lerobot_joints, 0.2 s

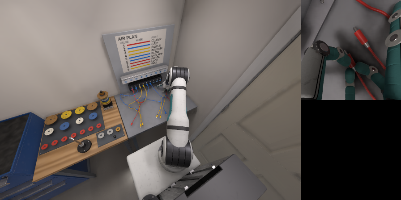R joints 33 59 74 10 24 161, 693 -393 10, 37 -16 -92, -84 36 -40, 14, tips 0 -13 130, 100 -33 140, 10 12 132, -11 12 131, -95 -31 142. Torso joints 738. Base. Camera 12 149 820, 57 -29 -77, -45 -89 0
{"j1.pos": 33.2, "j2.pos": 59.2, "j3.pos": 74.2, "j4.pos": 10.2, "j5.pos": 23.5, "j6.pos": 161.1, "grip.pos": 9, "thumb_x.pos": 0.0, "thumb_y.pos": -13.3, "thumb_z.pos": 130.0, "index_x.pos": 99.7, "index_y.pos": -32.6, "index_z.pos": 140.1, "middle_x.pos": 10.3, "middle_y.pos": 11.6, "middle_z.pos": 131.8, "ring_x.pos": -10.6, "ring_y.pos": 11.7, "ring_z.pos": 131.4, "little_x.pos": -95.1, "little_y.pos": -30.9, "little_z.pos": 142.2, "t1.pos": 737.8, "forward.pos": 0.0, "left.pos": 0.0, "turn_left.pos": 0.0}

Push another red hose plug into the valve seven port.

{"j1.pos": 33.3, "j2.pos": 58.1, "j3.pos": 74.7, "j4.pos": 10.0, "j5.pos": 24.1, "j6.pos": 161.3, "grip.pos": 7, "thumb_x.pos": 0.0, "thumb_y.pos": -13.2, "thumb_z.pos": 130.0, "index_x.pos": 102.0, "index_y.pos": -33.3, "index_z.pos": 138.3, "middle_x.pos": 7.4, "middle_y.pos": 10.9, "middle_z.pos": 130.5, "ring_x.pos": -7.7, "ring_y.pos": 11.1, "ring_z.pos": 130.1, "little_x.pos": -93.3, "little_y.pos": -30.6, "little_z.pos": 143.3, "t1.pos": 737.8, "forward.pos": 0.0, "left.pos": 0.0, "turn_left.pos": 0.0}
